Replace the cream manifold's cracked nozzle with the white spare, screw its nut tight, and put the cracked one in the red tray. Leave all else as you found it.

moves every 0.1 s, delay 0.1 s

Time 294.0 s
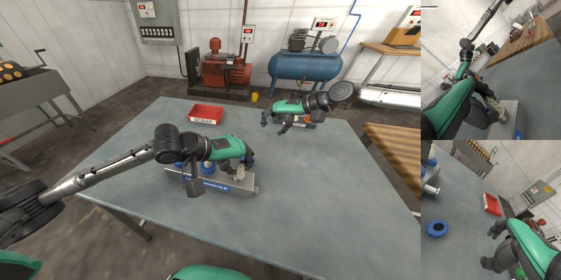C544 R560582351494598517429484569048t515515624i524578625m506578625r490540566l478539560e617522254 L522582305536592513413539468021t515473624i523437625m506437625r491460560l479460554e405573273 E507535

R527488523504518503500 Lr499499498
R527489524505518503500e496488501 Lt501489497l500499498
R527490524505518502500e497491501 Lr499499498
R528493525504518502500e497498504 Ll500499499
R529496526504518503500e498506507
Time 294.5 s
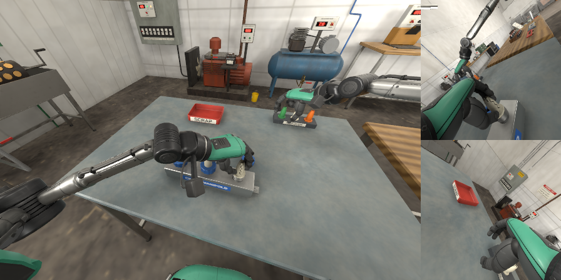C544 R573576363496597526455475586048t515515624i524578625m506578625r490540566l478539560e616518253 L521581305536592513413538468020t515473624i523437625m506438625r490459557l479459551e405573273 E507535

R530500527504518503500 Li500505499r500498499
R531503528504518502500e493505511 Le501501500
R532503529504518502500e492507512
R532504529504518503500 Le498498500
R532504529504518503500
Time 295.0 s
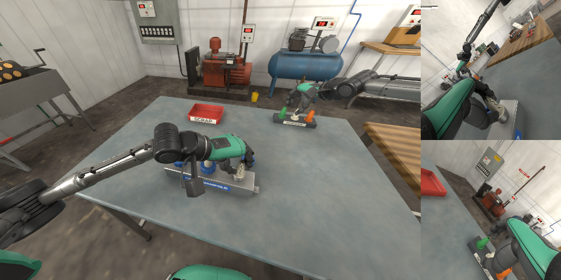C544 R589576377500595532485468593048t515515624i524578625m506578625r490540566l478539560e614520258 L521581305536592513413538468020t515473624i524438625m506438625r490457556l478458551e405573273 E507535

R531503529505518502500
R529505526504517502500
R525503523503515502500
R519502517502511501500
R513502512502508500500
